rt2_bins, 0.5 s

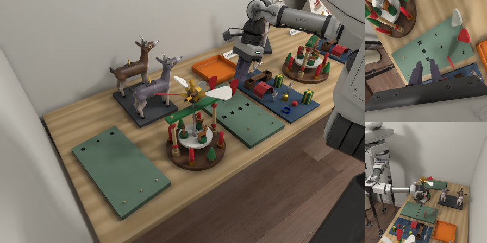R 739 -65 150, -14 28 -95, 99 1 -14, 20. Base. Camera 43 370 679, 71 -22 -67, -33 -94 -4

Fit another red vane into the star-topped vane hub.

0 164 115 113 84 107 175 208 128 128 128
